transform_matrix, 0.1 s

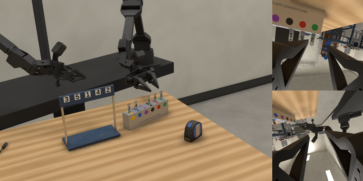R 359 -92 183, 4 92 -39, -100 3 -3, 39. L 505 166 98, 93 5 -36, -4 100 4, 43. Camera 1538 -703 647, -74 56 -38, 62 79 -5
right matrix: 0.018 -0.999 0.041 0.359 -0.388 0.031 0.921 -0.092 -0.922 -0.032 -0.387 0.183; gripper: 0.039
left matrix: -0.358 -0.037 0.933 0.505 0.025 0.998 0.049 0.166 -0.933 0.041 -0.357 0.098; gripper: 0.043

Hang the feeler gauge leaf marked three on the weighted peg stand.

right matrix: 0.041 -0.999 -0.025 0.360 -0.381 -0.039 0.924 -0.088 -0.924 -0.028 -0.382 0.180
left matrix: -0.359 -0.035 0.933 0.505 0.026 0.999 0.047 0.166 -0.933 0.041 -0.358 0.099
